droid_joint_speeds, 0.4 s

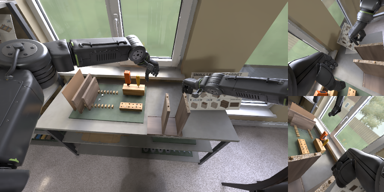R joints 98 46 -122 92 63 -18 40, 623 -181 1073, 17 10 -98, 85 49 20, 0, tips 18 37 67, 14 40 105, 5 37 63, -9 34 55, -19 32 50. L joints 101 21 -105 79 88 -47 23, 618 0 1169, 0 1 -100, -77 63 1, 45, tips 13 -10 105, 18 -68 106, 3 -67 105, -10 -68 102, -23 -70 92. Torso joints 880. Base. Head 4 47. Camera 134 3 1550, 68 5 -73, 7 -100 0

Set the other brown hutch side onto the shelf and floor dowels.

[-0.01, 0.01, 0.01, 0.00, 0.00, 0.00, -0.01, 1.00, 0.000, 0.000, 0.000, 0.000, 0.000, 0.000, 0.000, 0.000, 0.000, 0.000, 0.000, 0.000, 0.000, 0.000, 0.000, -0.24, -0.03, 0.28, -0.28, 0.48, -0.15, -1.20, 0.53, 0.000, -0.003, 0.000, 0.000, 0.010, 0.000, 0.000, 0.005, 0.000, 0.000, 0.009, 0.000, 0.000, 0.000, 0.000, 0.001, 0.000, 0.000, 0.000, 0.00, 0.00]
